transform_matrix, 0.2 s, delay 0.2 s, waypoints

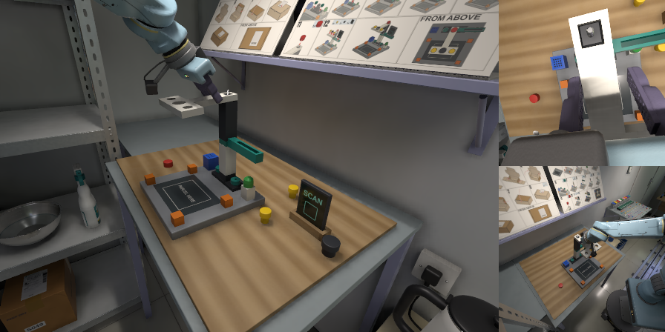R 606 -122 280, 44 -38 -81, -65 -76 0, 43. Camera 43 -358 392, 87 19 -44, 24 -97 5
matrix: 0.621 -0.648 0.441 0.606 -0.527 -0.762 -0.377 -0.122 0.580 0.002 -0.814 0.280; gripper: 0.043

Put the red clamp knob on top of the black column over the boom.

matrix: 0.632 -0.640 0.436 0.608 -0.525 -0.768 -0.366 -0.118 0.569 0.002 -0.822 0.284
